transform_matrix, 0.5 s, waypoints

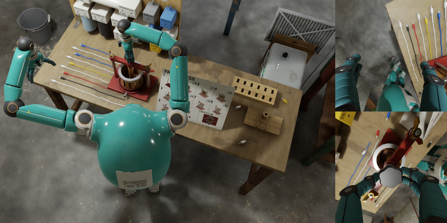R 450 5 299, -4 -2 -100, -98 -22 5, 44, tips 0 -33 145, 12 28 146, -12 29 147. L 361 469 315, 1 0 -100, 64 -77 1, 126, tips 0 75 145, 12 -74 147, -12 -74 147. Base. Camera -621 -98 1771, 44 -5 -90, -7 -100 3
right matrix: 0.217 -0.975 -0.044 0.450 -0.976 -0.216 -0.017 0.005 0.007 0.047 -0.999 0.299; gripper: 0.044; thumb: 0.000 -0.033 0.145; index: 0.012 0.028 0.146; middle: -0.012 0.029 0.147
left matrix: 0.766 0.642 0.013 0.361 0.643 -0.766 -0.002 0.469 0.009 0.009 -1.000 0.315; gripper: 0.126; thumb: 0.000 0.075 0.145; index: 0.012 -0.074 0.147; middle: -0.012 -0.074 0.147
base: 0.000 0.000 0.000

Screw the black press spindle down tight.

right matrix: -0.800 -0.599 -0.035 0.451 -0.600 0.800 0.015 0.006 0.019 0.033 -0.999 0.297; gripper: 0.029; thumb: 0.000 -0.003 0.134; index: 0.012 0.004 0.138; middle: -0.012 0.003 0.138
left matrix: 0.766 0.643 0.013 0.361 0.643 -0.766 -0.002 0.469 0.009 0.010 -1.000 0.315
